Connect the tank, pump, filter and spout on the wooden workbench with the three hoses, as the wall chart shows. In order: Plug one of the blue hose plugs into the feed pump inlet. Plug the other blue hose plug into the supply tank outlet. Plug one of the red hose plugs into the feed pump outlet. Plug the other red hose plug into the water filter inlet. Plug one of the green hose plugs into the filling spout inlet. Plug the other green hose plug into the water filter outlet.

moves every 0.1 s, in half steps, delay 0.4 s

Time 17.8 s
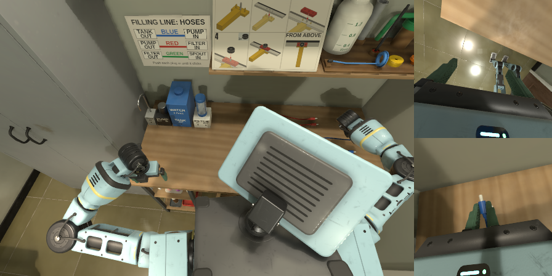C558 R679727380567574499497501400015e655667307 L425699327500600500600500503110e375669273

R464450428505442490500
R460456424506444489500e494584369
R457462421509446489500
R459468426511452491500
R476482455505472493500
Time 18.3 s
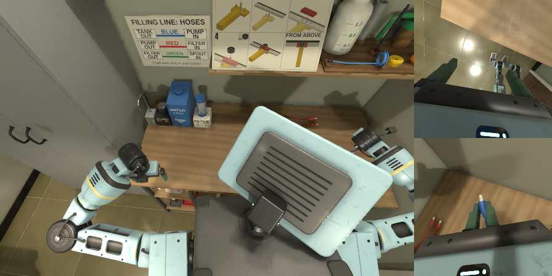C558 R671710365561570536550501414015e666675273 L425699327500600500600500503110e375669273

R494494487
hold
hold
hold
hold
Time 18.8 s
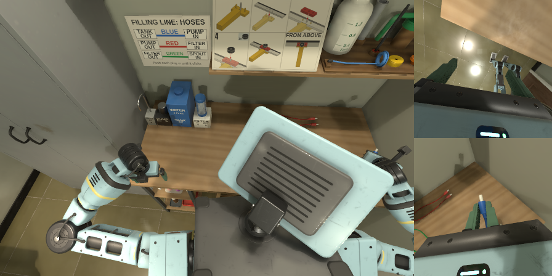C558 R662701346545562565582500443015e661694243 L425699326500600500600500503110e375669273

hold
R500502500
hold
hold
hold
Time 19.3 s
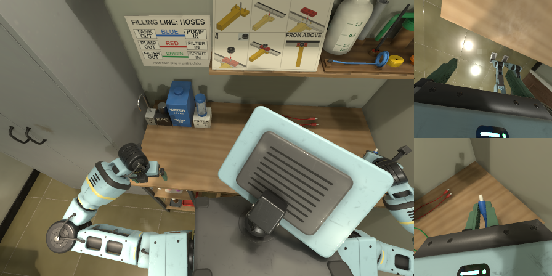C558 R662701346545562564582500443015e662693243 L425699326500600500600500503110e375669273

hold
B501502503
B504506510
B509512518
R497498503 B513518526
B517524534
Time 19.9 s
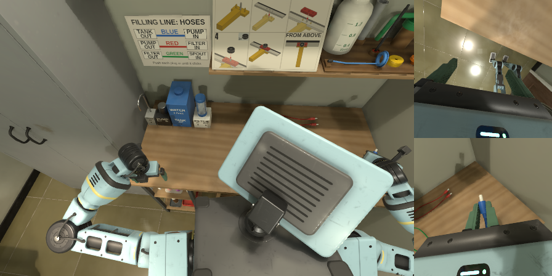C558 R662701346545562564582500443015e661693242 L425699327500600500600500503110e375669273

B520528541
B522531546
B523534550
B524536552
B525537553
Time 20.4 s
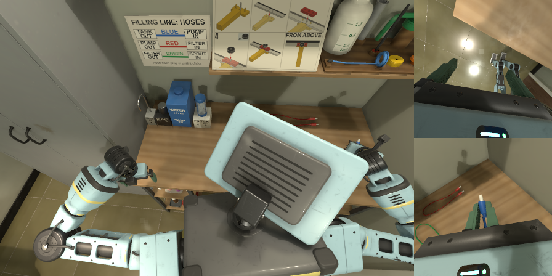C558 R646701362539562568587500450015e654694258 L412699324500600500599500511110e366669267

B525537553
B524535552
B522532547
B519529542
B517525537
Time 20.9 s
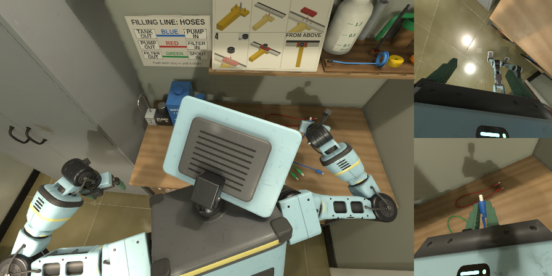C558 R602701395526562574594500467015e630693295 L380699313500600500595500530110e345669248

B514520530
B511515523
B507509514
B503504506
R504500499500498502500
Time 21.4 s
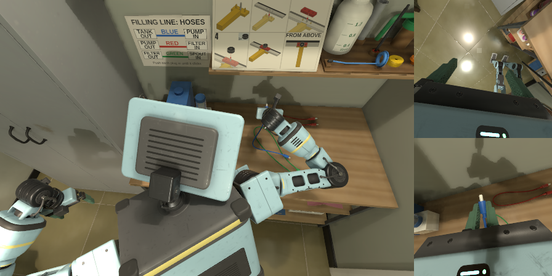C558 R557701417513562577599499484015e602693323 L352699298500600500589500546110e330669228

hold
R500500500500500500500
hold
hold
hold
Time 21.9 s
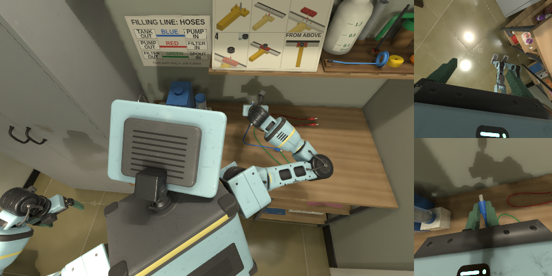C558 R544701421508562578599500490015e593694330 L345699292500600500587500550110e326669222

hold
hold
hold
R457512493496500501500
R414526485492500502500
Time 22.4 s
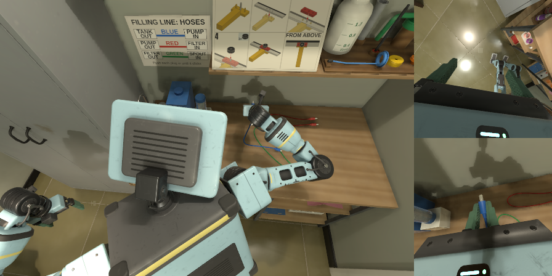C558 R544701422508562578599500489015e593694330 L345699293500600500587500550110e326669222

R397530483488500501500e482446588
R397530483488500501500e471444597
R399530482488500501500
R399530482490500500500
R400530484488500503500
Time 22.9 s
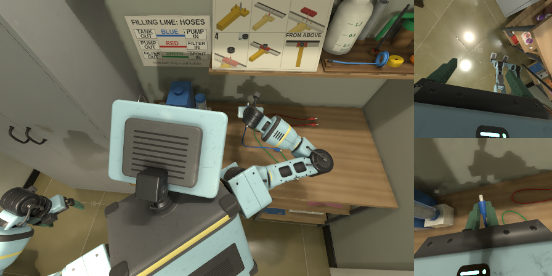C558 R535703420508564576599500489015e593689336 L346699292500600500587500550110e326669222

R397530483488500503500
R399528482488500501500e402438592
R399528482490500500500e394444584
R400528484490500502500e389456571
R399530482488500503500e389472561
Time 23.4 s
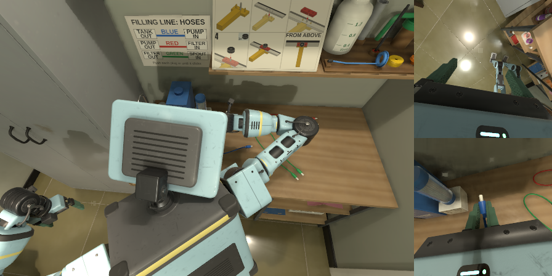C558 R507712415508572569599500489015e579671364 L345699293500600500587500550110e326669222

R399528482488500503500e389482551
R400528484490500502500e389488542
R398530485490500502500
R399530482488500501500
R399526482488500503500
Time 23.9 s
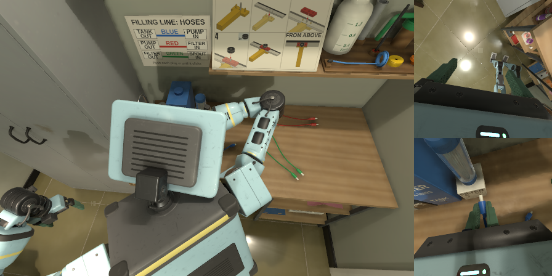C558 R479720410508578562599500488015e550658386 L345699293500600500587500550110e326669222

R400528484490498502500
R400528484490498502500
R406526483490500502500
R442516489e443504495
R481504496e483498498
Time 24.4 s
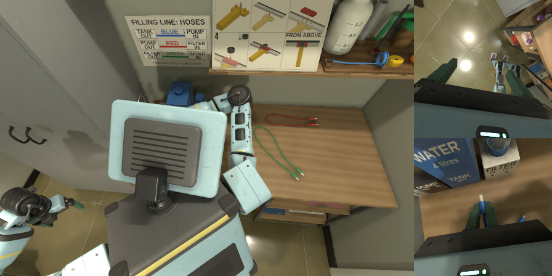C558 R451728406507584554599500487015e519658394 L345699293500600500587500550110e326669222

Re500500500
hold
hold
hold
hold
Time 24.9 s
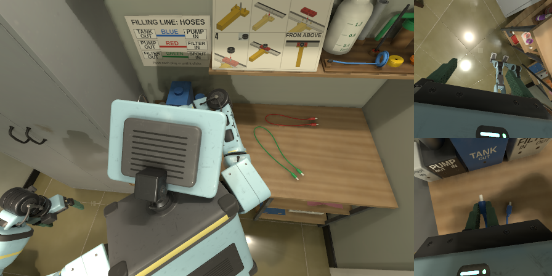C558 R432733402506587549599500488015e501661394 L345699293500600500587500550110e326669222

hold
hold
hold
R500500502
hold
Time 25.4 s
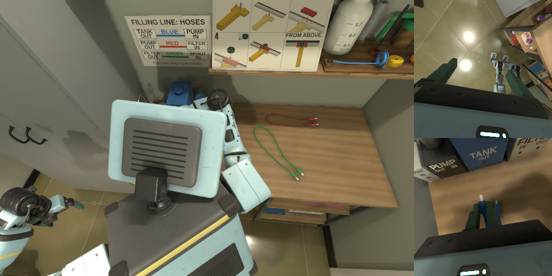C558 R433733402506587549599500488015e501661394 L345699293500600500587500550110e326669222

hold
hold
hold
hold
hold
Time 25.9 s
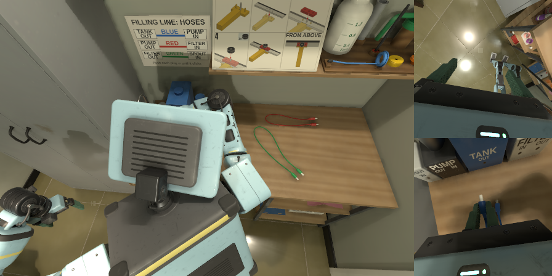C558 R433733403506587549599500488015e501661394 L345699293500600500587500550110e326669222

hold
hold
hold
hold
hold
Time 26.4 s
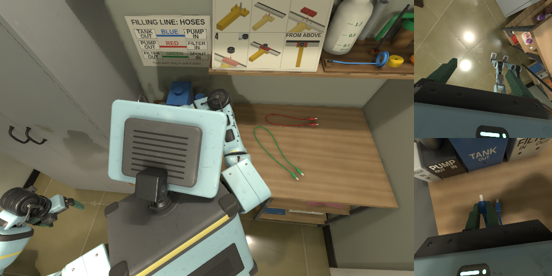C558 R433733403506587549599500488015e501661394 L345699293500600500587500550110e326669222

hold
hold
hold
hold
hold
hold
